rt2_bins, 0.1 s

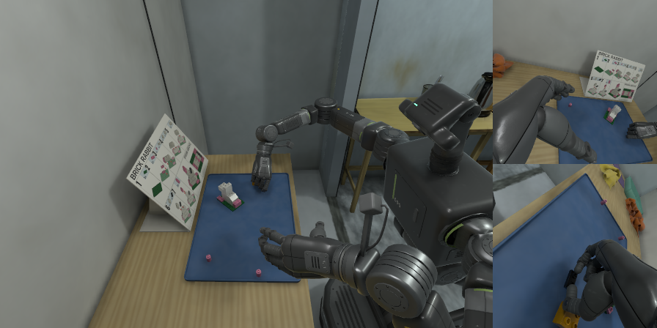R 511 -293 25, 22 -2 -98, 8 100 0, 11, tips 18 28 107, 18 63 108, 7 43 69, -10 40 61, -21 40 55. L 500 166 336, 0 -84 -54, -100 -3 4, 96, tips 15 12 123, 21 -106 124, 4 -106 125, -13 -107 122, -28 -104 102. Camera 597 504 789, -3 -78 -62, -99 8 -6

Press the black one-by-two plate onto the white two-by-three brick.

0 140 129 136 129 129 115 255 128 128 128 128 128 128 128 128 128 128 128 128 128 128 128 128 128 128 128 128 128 0 128 128 128 128 128 128 128 128 128 128 128 128 128 128 128
